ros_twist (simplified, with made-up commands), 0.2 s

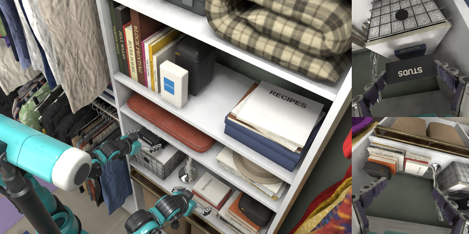R 432 -217 275, 67 0 -74, 1 100 0, 116. L 548 135 258, 85 -2 -53, 2 100 0, 113. Camera -101 -544 1450, 52 42 -74, 63 -78 0

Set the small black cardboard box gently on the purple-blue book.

right_twist: {linear: {x: 0.000, y: 0.000, z: 0.000}, angular: {x: 0.00, y: 0.00, z: 0.00}}
right_gripper: {position: 0.116}
left_twist: {linear: {x: 0.128, y: 0.017, z: -0.083}, angular: {x: 0.00, y: 0.00, z: 0.00}}
left_gripper: {position: 0.110}
